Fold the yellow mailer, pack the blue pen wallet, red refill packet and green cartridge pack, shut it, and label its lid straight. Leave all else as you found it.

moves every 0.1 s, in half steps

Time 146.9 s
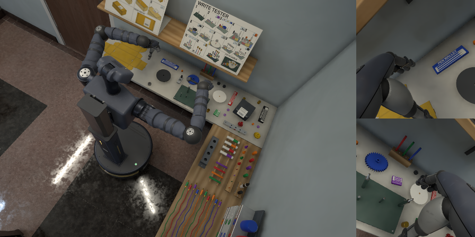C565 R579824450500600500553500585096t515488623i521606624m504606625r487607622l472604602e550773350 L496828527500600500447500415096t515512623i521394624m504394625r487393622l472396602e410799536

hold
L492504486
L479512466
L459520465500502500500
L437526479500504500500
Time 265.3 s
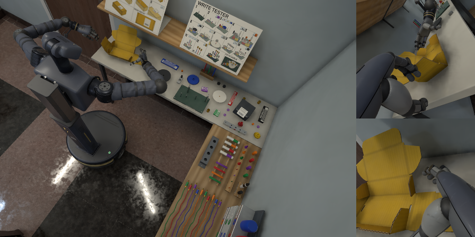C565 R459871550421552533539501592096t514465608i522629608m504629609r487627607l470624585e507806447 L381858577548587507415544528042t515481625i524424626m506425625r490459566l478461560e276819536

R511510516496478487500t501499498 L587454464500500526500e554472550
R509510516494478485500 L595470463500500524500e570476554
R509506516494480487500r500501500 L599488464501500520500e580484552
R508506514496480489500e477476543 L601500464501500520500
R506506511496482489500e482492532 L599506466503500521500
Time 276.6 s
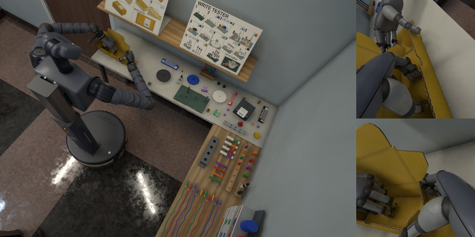C565 R435871552425547547554501584096t515488623i520607623m504604626r488599621l473598606e490852436 L410877565507599511410502544044t515483625i524424626m506425625r490459566l478461560e312820553

Rt501498499i500504497m500504498r500505500l500504498 Li501490501
Rt501494497i501506497m500505497r500509499l499508496 Lt501497500i501490501
Rt501494497i501506497m500503499r500509498l500507496
Rt500496497i501505497l500506496
Rt500501500i501499501m500501500 Li501491501
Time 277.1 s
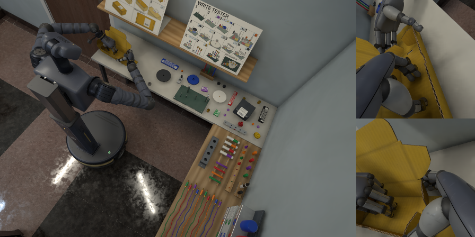C565 R434871552425547547553501585096t515481619i520615618m504610624r488610620l473606601e490852436 L410877565508599510410502544041t515480624i524424626m506425625r490459566l478461560e312820553

Rt500506502i501499501m500499500r500497502l499499501 Lt501499500
Rt500513504i500494502m500497500
Rt500522505i500490503m500494501
Rt500523505i500490504m500494501r500499500
Rt500516503i501492503m500495501 Li501491501
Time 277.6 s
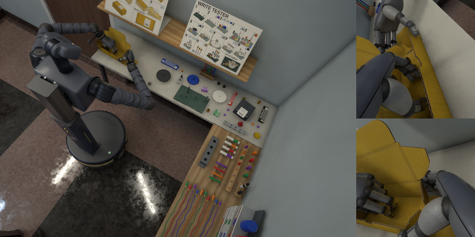C565 R435871552425547547554501584095t515497624i520608621m504606624r488607622l472605602e490852436 L410877565508599510410502544041t515481624i524424626m506425625r490459566l478461560e312820553

Ri501493503m500493502r500499500 Lt501499500
Rt500504501i501498501m500498501r500498500l500499501 Lt501500501
Rt500500501i500501500m500499501
Rt500497500i500503499m500501500 Li501491501
Ri500503499m500498500r500499500
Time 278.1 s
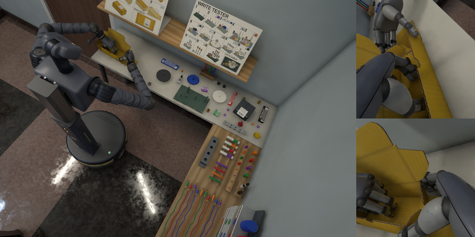C565 R435871552425547547554501584095t515496625i520606622m504605625r488605621l472604603e490852436 L410877565507599511410502544041t515481625i524424626m506425625r490459566l478461560e312820553

Rt500504501i500497502m500493500r500497500l500498501 Li501492501
Ri500495503m500494501r500495500l500496502 Lt501501500
Ri500494503
Rt500506501m500495500r500497500l500497502 Li502492501
Rm500495500
